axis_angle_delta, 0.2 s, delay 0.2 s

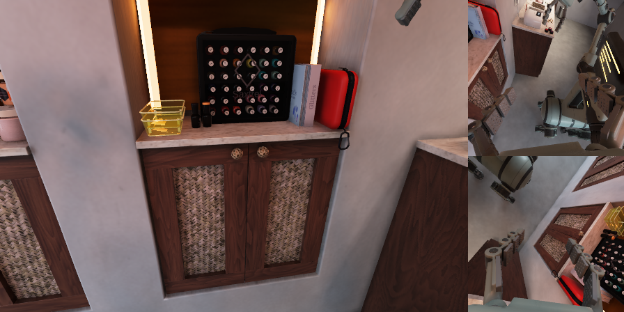R 395 -288 232, 20 35 -91, 84 41 35, 84. L 419 127 308, -9 -84 -54, -89 -18 42, 116. Camera 159 -15 195, 91 -15 -39, -16 -99 0

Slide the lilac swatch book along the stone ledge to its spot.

right position: 4.7 -0.9 -0.3; rotation: 0.37 -0.02 -0.93 17.8; gripper: 7.8
left position: 0.0 0.0 0.0
